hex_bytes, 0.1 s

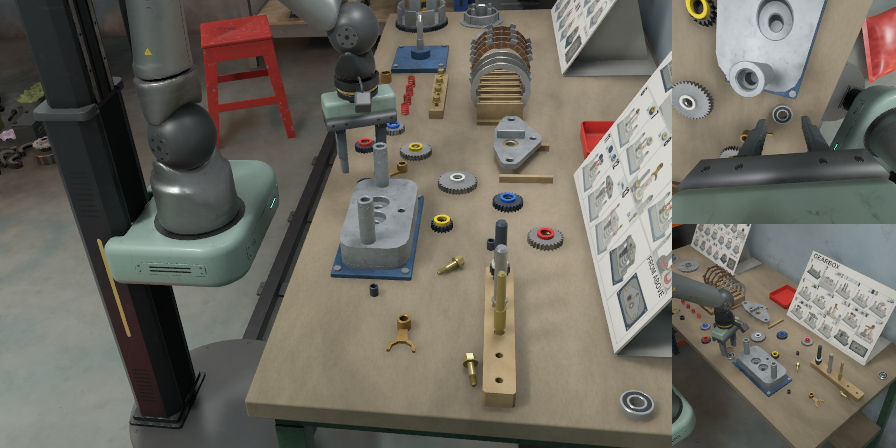R -7 587 1079, 0 100 0, -99 0 -17, 50. Camera 638, -5 55 84, 100 9 0

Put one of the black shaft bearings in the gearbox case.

8037F886F8008008008C7
